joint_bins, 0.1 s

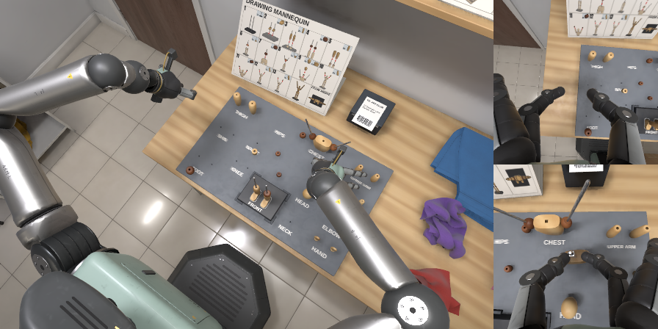R joints 109 32 -120 103 -51 -20 -117, 670 -149 107, 57 5 -82, 7 -100 -1, 17, tips 0 -18 145, 23 102 129, 0 16 146, -23 101 131. L joints 135 60 -120 112 -72 1 -130, 595 341 264, 50 0 -87, -1 -100 0, 34, tips 0 27 145, 23 -102 129, 0 -25 147, -23 -103 129. Torso joints 650. Base. Camera 304 -163 1049, 22 25 -94, 55 -83 -9

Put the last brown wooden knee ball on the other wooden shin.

128 128 128 128 128 128 128 34 128 128 128 128 128 128 128 128 128 128 128 128 128 128 128 128 128 128 128 69 128 128 128 128 128 128 128 128 128 128 128 128 128 128 128 128
